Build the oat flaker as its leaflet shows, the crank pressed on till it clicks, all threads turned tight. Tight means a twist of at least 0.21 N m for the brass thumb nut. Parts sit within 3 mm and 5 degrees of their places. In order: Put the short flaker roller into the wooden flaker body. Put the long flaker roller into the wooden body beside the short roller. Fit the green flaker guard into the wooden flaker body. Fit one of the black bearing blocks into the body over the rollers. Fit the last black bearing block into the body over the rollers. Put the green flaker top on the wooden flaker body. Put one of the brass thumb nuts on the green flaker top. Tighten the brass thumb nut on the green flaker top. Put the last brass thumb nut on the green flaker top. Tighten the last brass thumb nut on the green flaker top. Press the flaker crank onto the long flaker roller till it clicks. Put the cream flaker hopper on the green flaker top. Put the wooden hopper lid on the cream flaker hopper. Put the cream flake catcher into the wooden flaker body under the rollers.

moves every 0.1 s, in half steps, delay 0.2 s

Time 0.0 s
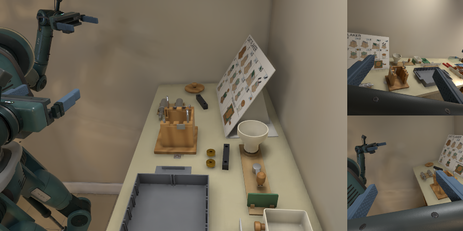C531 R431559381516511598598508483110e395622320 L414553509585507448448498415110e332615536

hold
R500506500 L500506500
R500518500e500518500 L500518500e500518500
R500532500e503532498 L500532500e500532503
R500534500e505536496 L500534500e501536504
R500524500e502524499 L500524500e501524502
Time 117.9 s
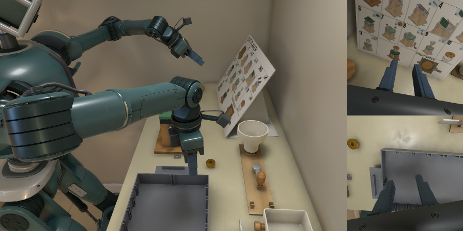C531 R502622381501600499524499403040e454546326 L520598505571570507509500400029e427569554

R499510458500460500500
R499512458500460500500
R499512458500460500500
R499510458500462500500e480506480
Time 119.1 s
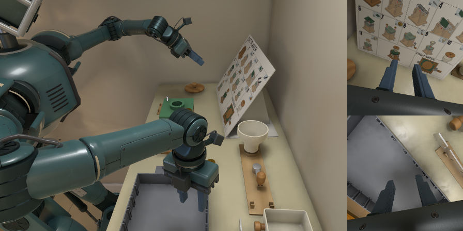C531 R502628358500600500584500446040e444557311 L520598505571570507509500400029e427569554

hold
B500500504
B499500514
B499499529
B499499544
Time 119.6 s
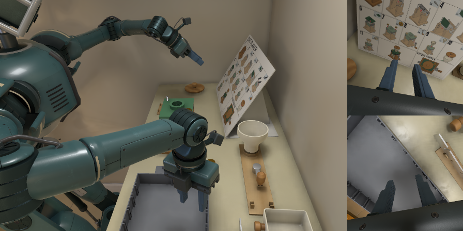C531 R502628359500600500584500446040e444557312 L520598506571570507510500401029e427569554

B499499557
L500500500 B499500565
B499499571
B498499573
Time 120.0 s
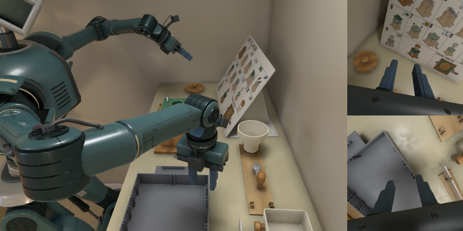C531 R512628379500600500592500461040e462557324 L504598528568570519527500404029e405569559

B498499570
B499500565
B499500556
B499499544
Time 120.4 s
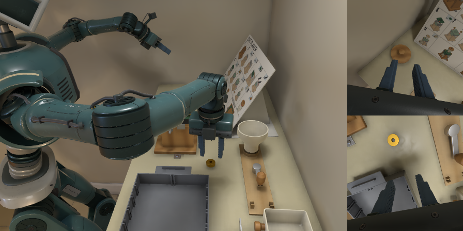C531 R518627407500600500598500481040e482557342 L480598551563570533546500411029e376569561

B499499530
B500500514
hold
hold
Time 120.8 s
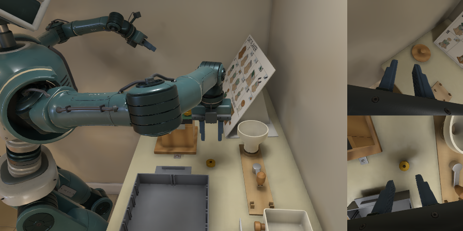C531 R519628420500600500600500490040e489557351 L468598559560570538554500416029e364569560

hold
R500500500
hold
hold
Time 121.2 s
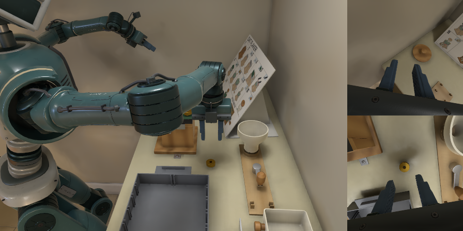C531 R520628420500600500600500490040e489557352 L468598559560570538554500416029e364569560

hold
R499510498500500500505
R499520498
R497534500500498500500
R497542500
R496538498500498500500
